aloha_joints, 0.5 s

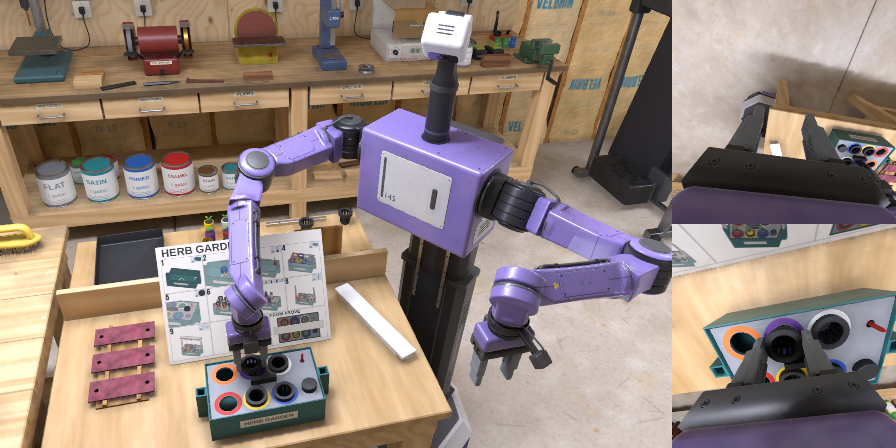R joints 90 19 65 68 -58 -79 15, 586 -112 99, 0 0 -100, -81 59 0, 48. L joints 117 83 73 113 -41 -122 -53, 431 385 313, 0 0 -100, 81 -59 0, 54. Torso joints 832. Base. Camera 1180 574 1152, -64 -49 -59, -63 77 4
[2.051, 1.443, 1.278, 1.981, -0.708, -2.124, -0.932, 0.57, 1.567, 0.337, 1.136, 1.184, -1.004, -1.381, 0.263, 0.52, 0.832, 0.000, 0.000, 0.000]

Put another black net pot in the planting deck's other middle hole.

[2.046, 1.442, 1.276, 1.980, -0.716, -2.116, -0.937, 0.56, 1.530, 0.323, 1.133, 1.152, -1.030, -1.349, 0.243, 0.48, 0.834, 0.000, 0.000, 0.000]
